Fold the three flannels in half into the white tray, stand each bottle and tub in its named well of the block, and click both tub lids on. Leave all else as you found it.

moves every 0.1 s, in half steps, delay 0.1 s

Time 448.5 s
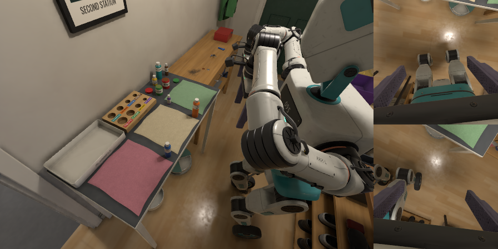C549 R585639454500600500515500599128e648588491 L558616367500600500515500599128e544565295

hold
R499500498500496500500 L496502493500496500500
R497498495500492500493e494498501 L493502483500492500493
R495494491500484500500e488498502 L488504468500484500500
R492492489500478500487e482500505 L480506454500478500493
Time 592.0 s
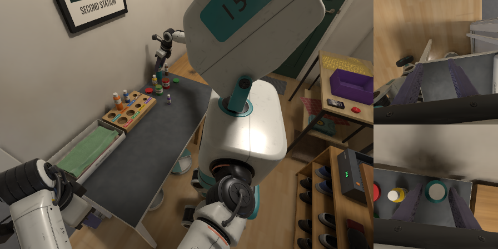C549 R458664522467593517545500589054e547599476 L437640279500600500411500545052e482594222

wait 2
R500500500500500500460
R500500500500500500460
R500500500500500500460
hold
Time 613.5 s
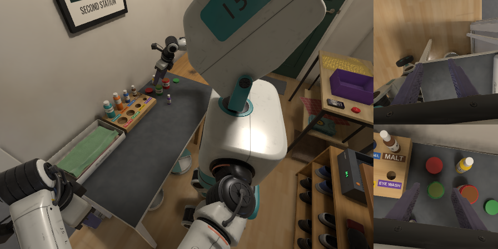C549 R466656478466593517545501589066e564599477 L437640279500600500411500545052e482593222

R539514563
R533522567
R526528557
R517536543
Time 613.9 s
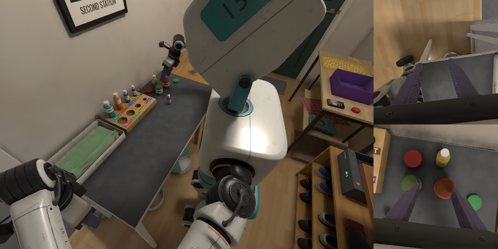C549 R473659490466593516545500589066e570601476 L437640279500600500411500545052e482593222

R504548524
R494552513
R489546506
R490536501
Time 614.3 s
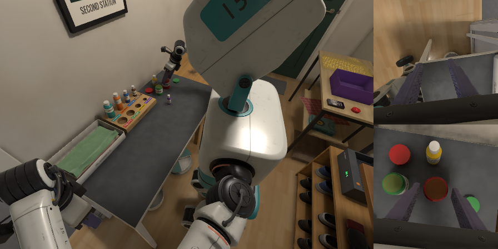C549 R474671495467593516545500589066e571602476 L437640279500600500411500545052e482593222

R494518500
hold
R500500500
hold
R500500500500500500460
R500500500500500500460
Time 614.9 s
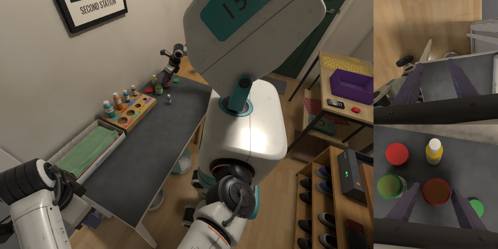C549 R473673495467593517545500589066e570602476 L437640279500600500411500545052e482593222

R500500500500500500460
R500500500500500500460
R500500500500500500490
R500500500500500500490
R500500500500500500490
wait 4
R500488500
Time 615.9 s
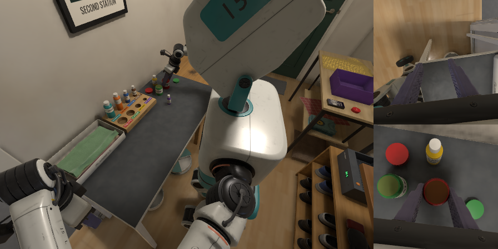C549 R473673495466593517545500589049e570602476 L437640279500600500411500545052e482593222

R500472500
R499454498
R498442494
R495438491
